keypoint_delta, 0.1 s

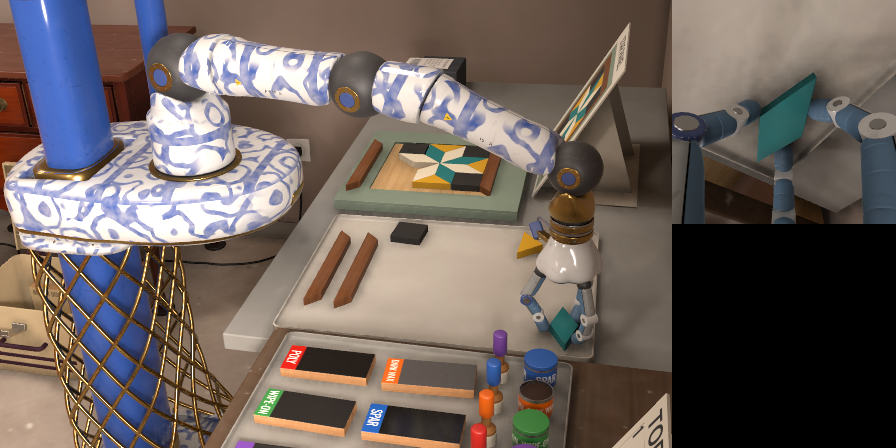R 289 774 1115, 0 100 0, 98 0 -18, 46, tips 0 -31 147, 27 15 147, -26 15 147. Base. Camera 1594, -3 46 88, 100 7 0

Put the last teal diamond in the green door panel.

R500500500517500497483500503t500504500i497498500m503498500 B500500500
